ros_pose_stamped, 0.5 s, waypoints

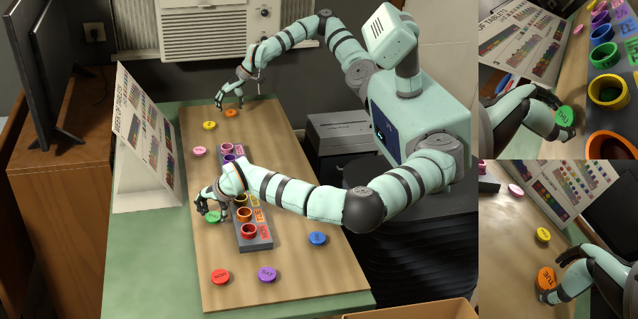R 522 -417 45, 0 1 -100, 100 0 0, 57, tips 13 4 105, 18 74 105, 4 74 105. L 650 120 29, 0 0 -100, -70 71 0, 43, tips 13 -11 104, 18 -66 105, 4 -68 105. Base. Camera 734 1069 871, -13 -81 -57, -99 17 -1
right_pose: {position: {x: 0.5215, y: -0.4168, z: 0.0448}, orientation: {x: -0.708, y: -0.706, z: -0.004, w: 0.003}}
right_gripper: {position: 0.0572}
right_thumb: {thumb_x: 0.0128, thumb_y: 0.0045, thumb_z: 0.1046}
right_index: {index_x: 0.0179, index_y: 0.0743, index_z: 0.1054}
right_middle: {middle_x: 0.0035, middle_y: 0.0743, middle_z: 0.1053}
left_pose: {position: {x: 0.6496, y: 0.1198, z: 0.0293}, orientation: {x: 0.379, y: -0.925, z: 0.001, w: 0.001}}
left_gripper: {position: 0.0432}
left_thumb: {thumb_x: 0.0132, thumb_y: -0.0112, thumb_z: 0.1045}
left_index: {index_x: 0.0175, index_y: -0.0664, index_z: 0.1053}
left_middle: {middle_x: 0.0038, middle_y: -0.0677, middle_z: 0.1054}
base: {forward: 0.0000, left: 0.0000, turn_left: 0.000}

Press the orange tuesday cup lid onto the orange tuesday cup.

right_pose: {position: {x: 0.5219, y: -0.4167, z: 0.0443}, orientation: {x: -0.708, y: -0.706, z: -0.004, w: 0.003}}
right_gripper: {position: 0.0576}
right_thumb: {thumb_x: 0.0130, thumb_y: 0.0042, thumb_z: 0.1046}
right_index: {index_x: 0.0177, index_y: 0.0750, index_z: 0.1054}
right_middle: {middle_x: 0.0035, middle_y: 0.0744, middle_z: 0.1053}
left_pose: {position: {x: 0.6496, y: 0.1198, z: 0.0233}, orientation: {x: 0.383, y: -0.924, z: -0.001, w: -0.001}}
left_gripper: {position: 0.0228}
left_thumb: {thumb_x: 0.0131, thumb_y: -0.0245, thumb_z: 0.1026}
left_index: {index_x: 0.0176, index_y: -0.0576, index_z: 0.1044}
left_middle: {middle_x: 0.0037, middle_y: -0.0617, middle_z: 0.1044}
base: {forward: 0.0000, left: 0.0001, turn_left: 0.000}
